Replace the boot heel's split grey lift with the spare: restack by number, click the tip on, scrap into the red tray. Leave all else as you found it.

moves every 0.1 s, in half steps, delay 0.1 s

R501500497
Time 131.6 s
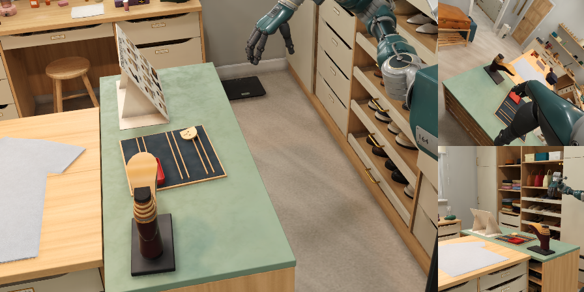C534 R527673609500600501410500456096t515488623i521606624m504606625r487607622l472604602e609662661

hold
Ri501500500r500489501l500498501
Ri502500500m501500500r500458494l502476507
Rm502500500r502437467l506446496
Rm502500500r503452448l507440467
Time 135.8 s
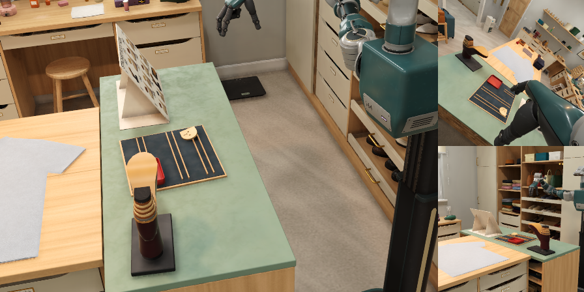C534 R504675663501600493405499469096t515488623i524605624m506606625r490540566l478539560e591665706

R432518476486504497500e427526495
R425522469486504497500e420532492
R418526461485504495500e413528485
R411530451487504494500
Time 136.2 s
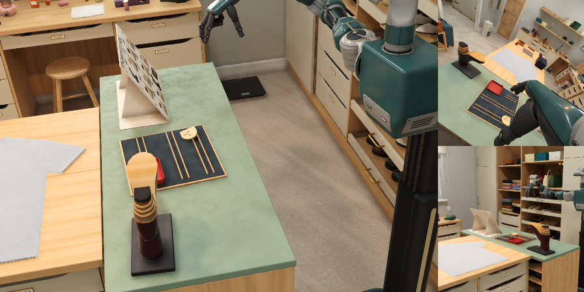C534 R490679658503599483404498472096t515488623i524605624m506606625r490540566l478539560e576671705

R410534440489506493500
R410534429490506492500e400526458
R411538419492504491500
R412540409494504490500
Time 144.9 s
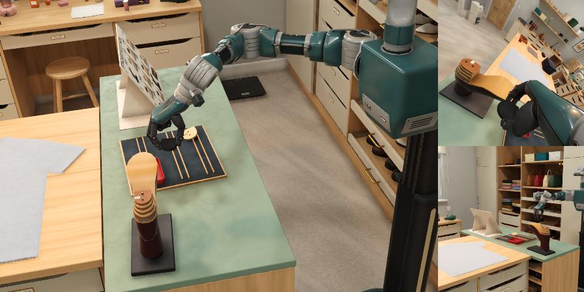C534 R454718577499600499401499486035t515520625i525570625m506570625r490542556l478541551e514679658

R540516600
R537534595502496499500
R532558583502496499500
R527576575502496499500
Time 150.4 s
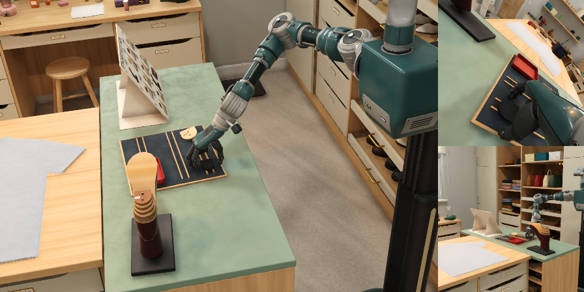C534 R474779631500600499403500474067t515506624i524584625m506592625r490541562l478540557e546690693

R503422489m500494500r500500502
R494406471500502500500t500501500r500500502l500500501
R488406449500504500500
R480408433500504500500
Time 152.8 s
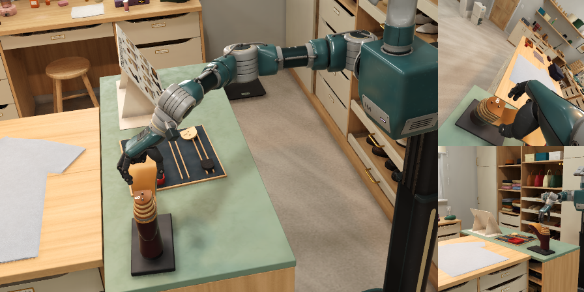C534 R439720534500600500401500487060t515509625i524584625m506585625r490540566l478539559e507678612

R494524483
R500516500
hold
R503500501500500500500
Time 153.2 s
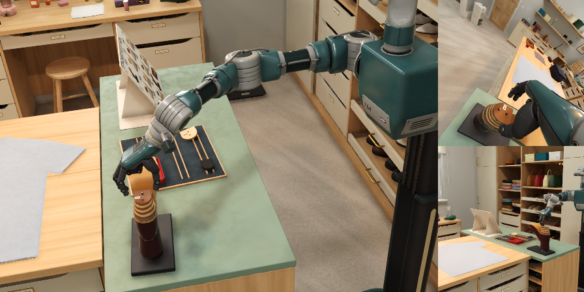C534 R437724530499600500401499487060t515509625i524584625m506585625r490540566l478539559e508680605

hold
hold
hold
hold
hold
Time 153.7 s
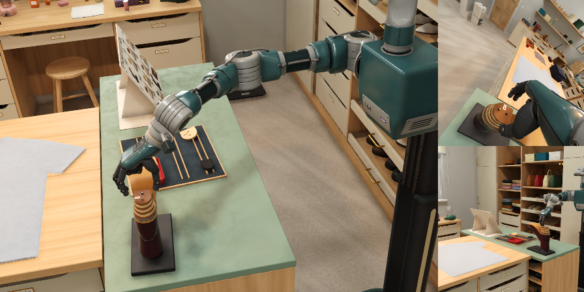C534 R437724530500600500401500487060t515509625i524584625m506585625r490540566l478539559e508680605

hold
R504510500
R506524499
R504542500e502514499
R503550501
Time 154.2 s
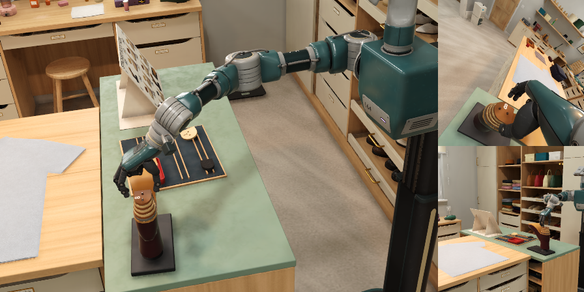C534 R438727530500600500401500487060t515509625i524584625m506585625r490540566l478539559e508682605

R503542501
R504528500
R503510498
R503502498
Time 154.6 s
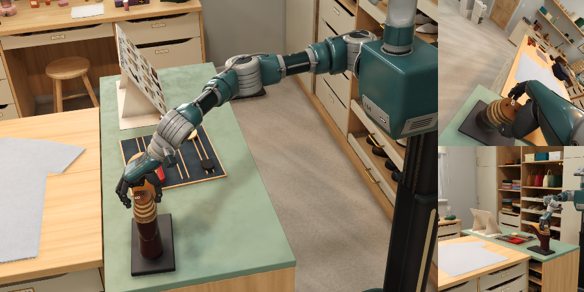C534 R438735530500600500401500487060t515509625i524584625m506585625r490540566l478539559e508684605

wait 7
R504498500
hold
hold
Rt500502500i500497500m500497500
Rt500504500i500495500m500495500
Rt500504500i500495500
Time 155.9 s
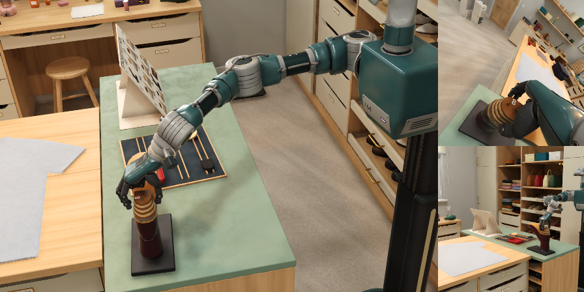C534 R438735530500600500401500487058t515510625i524582625m506583625r490540566l478539559e508684605

Rt500504500i500495500m500495500
Rt500504500i500495500m500495500
Rt500504500i500495500m500496500
R504500500t500499500i500499500m501500500
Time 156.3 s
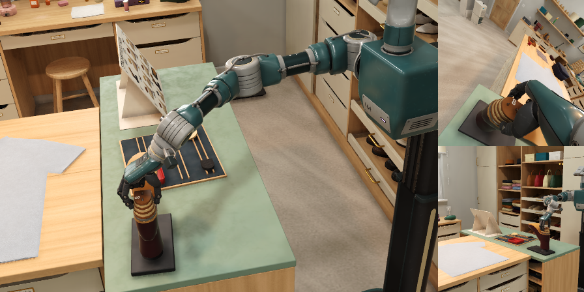C534 R438735530500600500401500487049t515513625i524577626m506578625r490540566l478539559e508684605

Rt500505500i499498500m500499500r500500499
Rt501511498i499496499m500496499r500500497l501500498
Rt501514498i499494499m500494499
Ri500493499r500500497l501501497
Rt501513499i500491499m500493499r500500497
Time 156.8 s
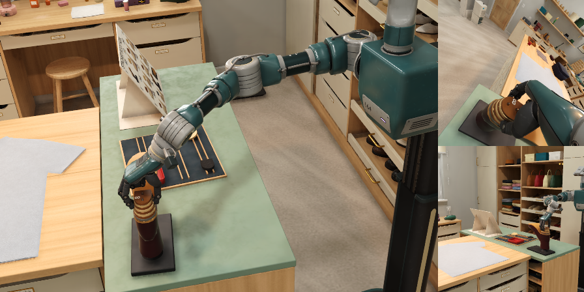C534 R438735530500600500401500487047t515515624i524577625m506577625r490540563l479540557e508684605

Rr500500497l500500498
Rt500513498i499492499r500500497l500500498
hold
R506498499r500501497l500501498
R504490500
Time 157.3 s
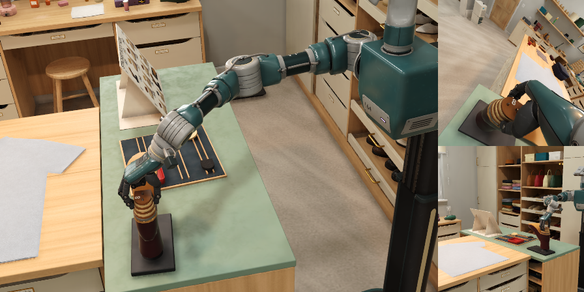C534 R438735530500600500401500487046t515515624i524576625m506576625r490540559l479540554e508684605

R504478500
R504456500t501513498r499501499l500501498
R505438501
R507430519
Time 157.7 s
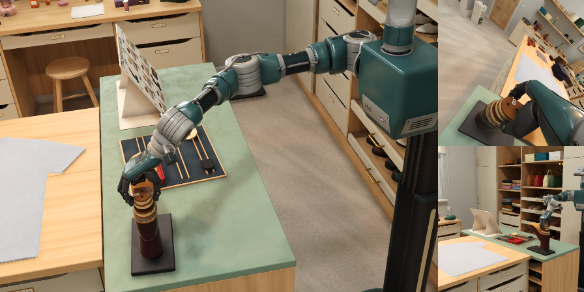C534 R438731530500600500401500487046t515515624i524576625m506577625r490541557l478541552e508683606

R511434540r500501499
R513458574
R514482599e493498603
R515498613e499502613
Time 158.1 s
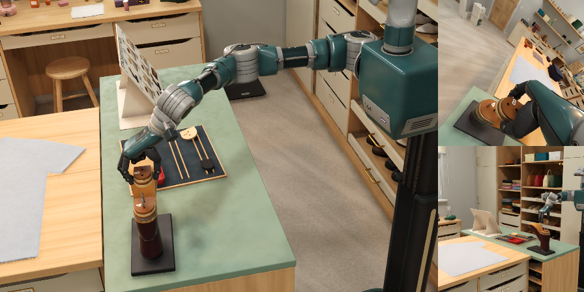C534 R439719538499600500401499487046t515515624i524576625m506576625r490542556l478542551e506678615

R517498612500498500500e507502611
R517498609e514504604
R517498609e520504602
R517498609
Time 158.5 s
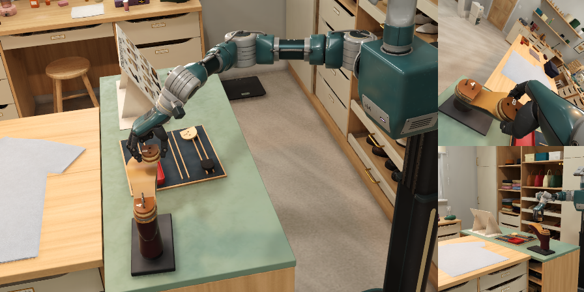C534 R442718561499600499401499486046t515515624i524576625m506576625r490542556l478542551e508678639

R516498610
R516496610501498497500
R517500609
R516510607500498500500e546502582
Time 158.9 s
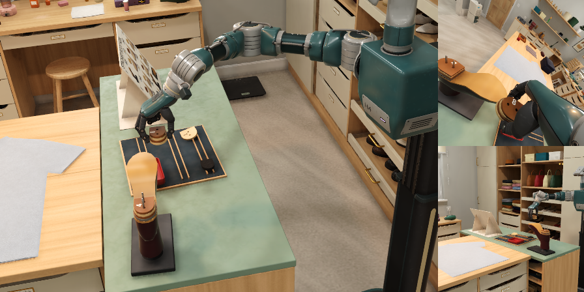C534 R444718584499600499401499485046t515515624i524576625m506576625r490542556l478542551e515679659

R515526601500498500500
R513550590500496500500
R512572577502494499500
R510586566502494499500
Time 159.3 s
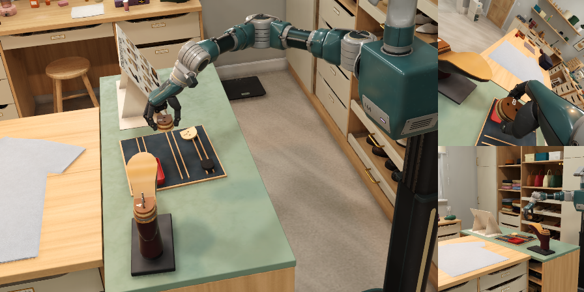C534 R447726608499600499401499483046t515515624i524576625m506576625r490542556l478542551e527682678

R508590563500494500500
R509592560500494500500
R510592562500494500500t502513499m499493498r500501499e531514528
R509592560501494502500e528512523
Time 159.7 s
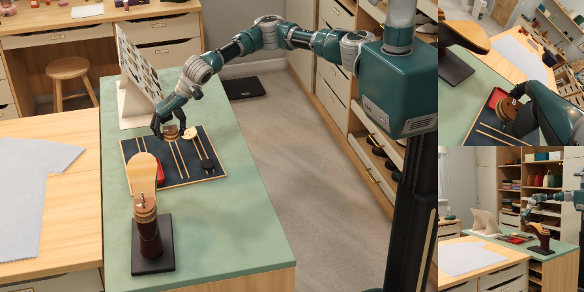C534 R449745621500600500402500478046t515515624i524576625m506576625r490542556l478542551e534687684

R509592560499494503500e523510519
R508592559500494500500e520518514
R507588554500494500500e514522508
R507578538e504522500
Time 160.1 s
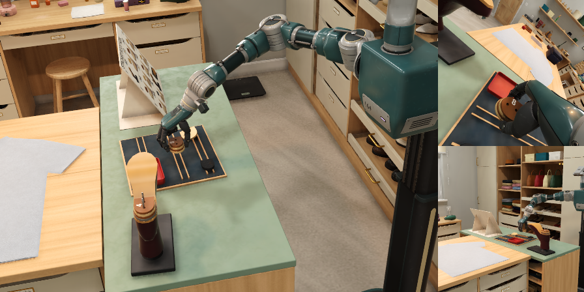C534 R450762632500600500403500474046t516515625i524576625m506576625r490543556l478542551e538689687

R506566522e496520493
R504550507e492514491
R503538501e491516489
R501524497t500514498m500494499e492510491
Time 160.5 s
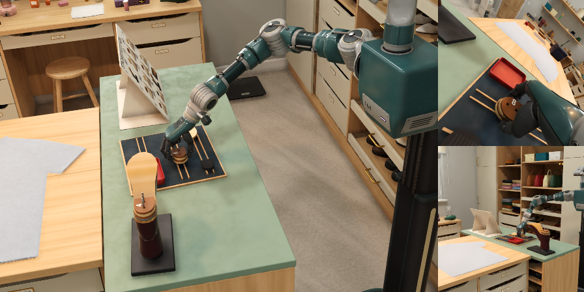C534 R451776638500600500404500473046t516515625i524576625m506576625r490543556l478542551e538692687

R503516498e493508493
R503506498
hold
hold
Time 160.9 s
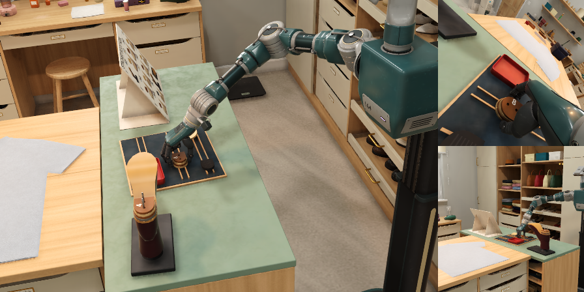C534 R450780638500600499404499473046t516515625i524576625m506576625r490543556l478542551e537694685

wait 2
R504502500t500507499i500496499m500497499
Rt501500500i500499500m500499500
Rt500499500i500501500m500501500
Rt500499500i500502500m500502500
Rt500498500i500502500m500503500
R503496498t500497500i500503500m500503500
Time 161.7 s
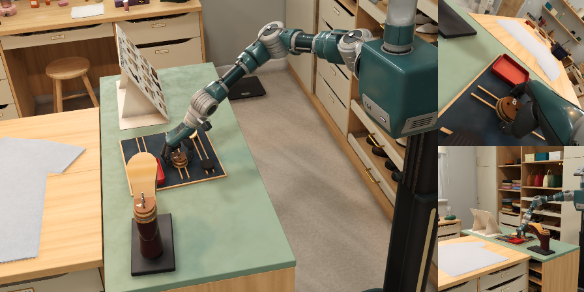C534 R450780638500600500404500473050t516513625i524578625m506578625r490543556l478542551e537694685

R503486498t499491500i500509500m500508500r500499504l500499503
R503472498i500509500m500508500r500499503
R505448497t499496500r500498506l501498506
R505426492r500499504l500499503
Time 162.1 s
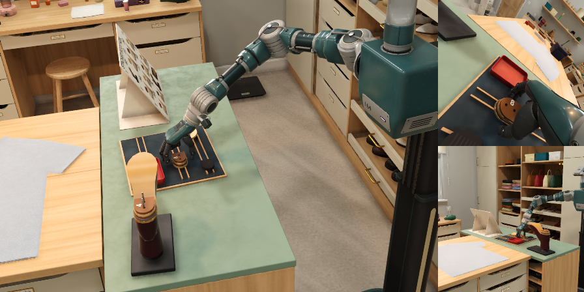C534 R451775638500600500404500473067t515505625i524587625m506587625r490541560l478540555e538692687

R502410476t500501500r500500504l500500503
R500404458500504500500m501501500r500500503l500500502
R497404441500506500500
R495406435500506500500r500500502
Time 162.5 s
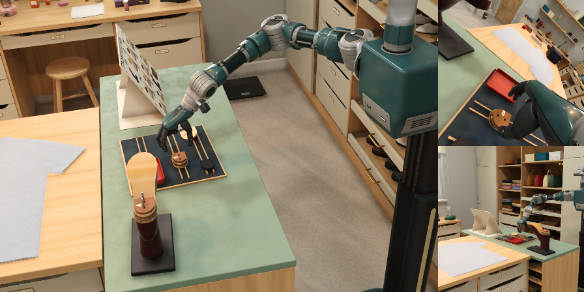C534 R450756631499600499403499475067t515506625i524588625m506588625r490541564l478540558e538688688

R496408432500506500500r500500502l501500501
R497408434500506500500e467478473
R497408434500506500500l500499501e465476470
R497408434500506500500l500499501
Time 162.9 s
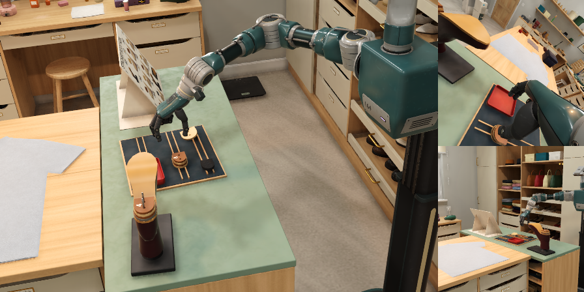C534 R448738617499600499402499480067t515506625i524588625m507588625r490541566l479540559e532684682

R496412432500506500500
R495418426500506500500
R495434414502506499500
R493452401
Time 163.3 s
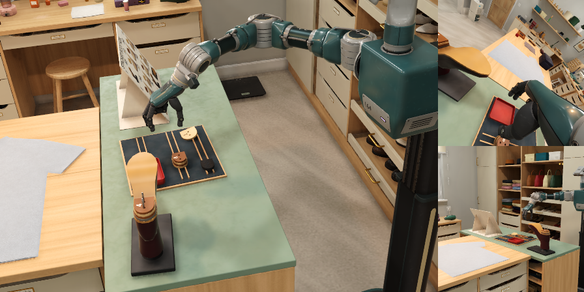C534 R447723605499600499401499484067t515506625i524588625m507588625r490541566l479539560e525681676

R491474393500502500500
R489492390500502500500e454492418
R491498389
R491498389
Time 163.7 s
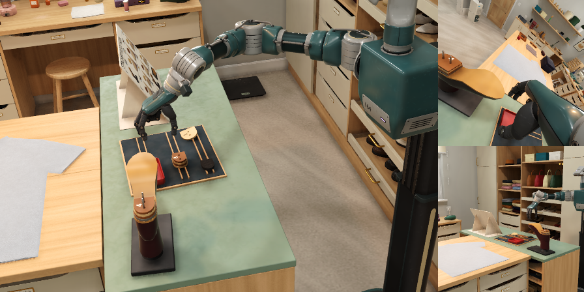C534 R444718583500600500401500485067t515506625i524588625m507588625r490541566l479539560e515679660

R491500389
R491500389499502503500
R491500389
R491500389e486494392
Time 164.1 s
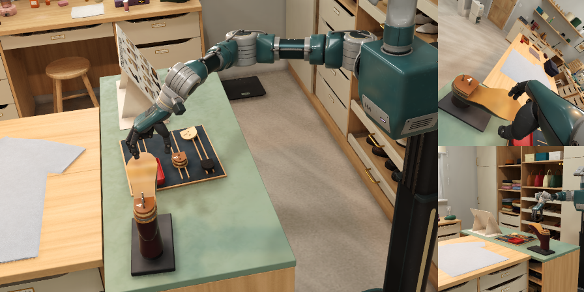C534 R441719557500600500401500486067t515506625i524588625m507588625r490541566l479539560e507679634

R491500389e496492385
R493500392500502500500e502494384
R494508405e506500395
R495516426e512504416
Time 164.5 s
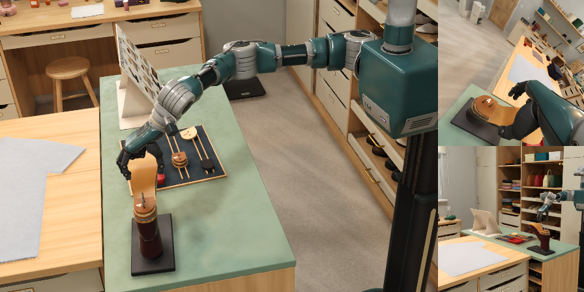C534 R439719538500600500401500487067t515506625i524588625m507588625r490541566l479539560e506677616

R498522459
R501520486
R503514501
R503504501
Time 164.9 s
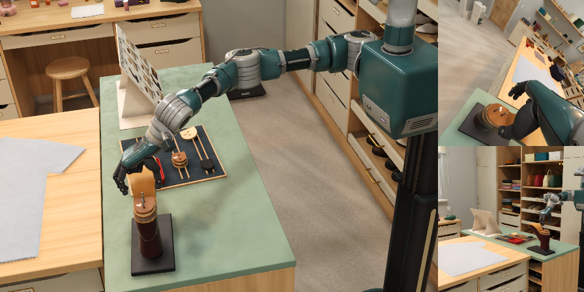C534 R438724530500600500401500487067t515506625i524588625m507588625r490541566l479539560e508679605

hold
hold
hold
hold
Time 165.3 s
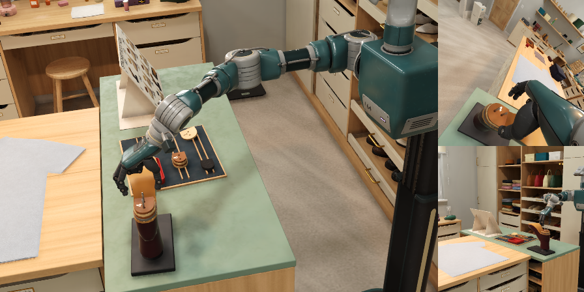C534 R438724530500600500401500487067t515506625i524588625m507588625r490541566l479539560e508679605

hold
R504508500
R504520500
R502540499
R502556499
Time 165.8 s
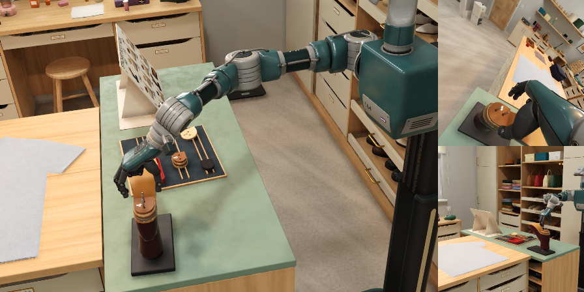C534 R438728530500600500401500487067t515506625i524588625m507588625r490541566l479539560e508681605

R503560498
R504554500
R504536500
R503522501
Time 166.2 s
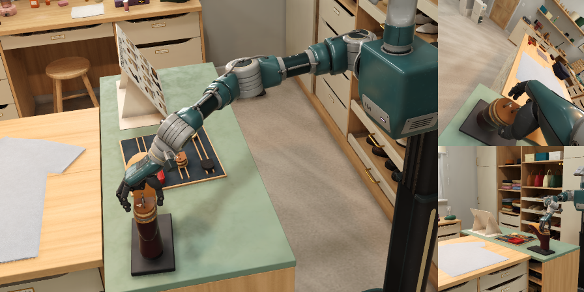C534 R438738530500600500401500487067t515506625i524588625m507588625r490541566l479539560e508686605

hold
R504504500
hold
hold
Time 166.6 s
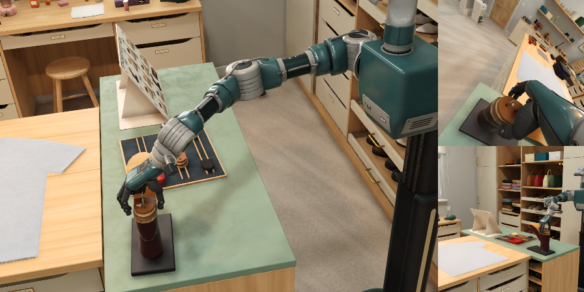C534 R438740530500600500401500487067t515506625i524588625m507588625r490541566l479539560e508688605

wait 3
Rt500504500i500495500m500495500
R503498498
Rt500504500i500495500m500495500
Rt500504500i500495500m500495500
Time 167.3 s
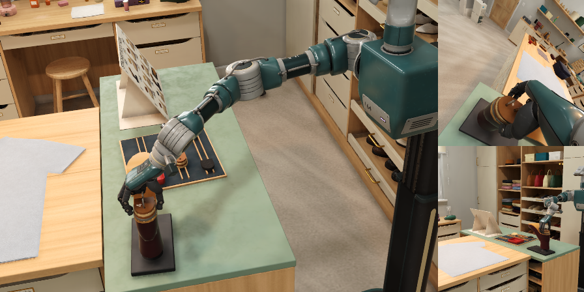C534 R438740530500600500401500487060t515509625i524583625m507584625r490541566l479539560e508688605

Rt500504500i500495500m500495500
Rt500499500i500495500m499500500
Rt500504500i499499500m500499500r500500499l500500499
R504498500t500510499i499497499m500496499r500500497l500500498
Rt501514499i499495500m500494499l501500497
Ri500494500r500500497l501501497
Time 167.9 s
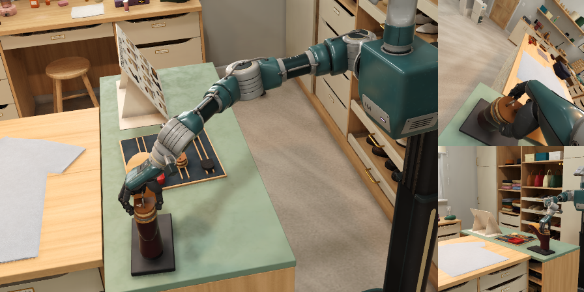C534 R438740530500600500401500487054t515511624i524580625m506581625r490541564l478539558e508688605

Rt501513499i500492500m500492499r500500497
Rr500500497l501500498
Ri499492499r500500497l500500498
Rt501514499r500500497l500500498
